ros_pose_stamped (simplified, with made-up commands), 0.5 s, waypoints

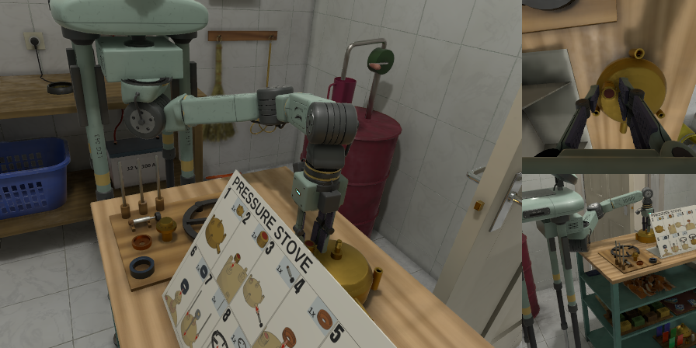R 785 176 107, 0 0 -100, 9 100 0, 32. Base. Camera 1225 -196 563, -76 43 -49, 46 89 7
pose: {position: {x: 0.7853, y: 0.1762, z: 0.1066}, orientation: {x: -0.045, y: -0.999, z: 0.001, w: 0.000}}
gripper: {position: 0.0322}
base: {forward: 0.0000, left: 0.0000, turn_left: 0.000}

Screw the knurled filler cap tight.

pose: {position: {x: 0.7853, y: 0.1777, z: 0.1049}, orientation: {x: 0.226, y: -0.974, z: -0.003, w: 0.000}}
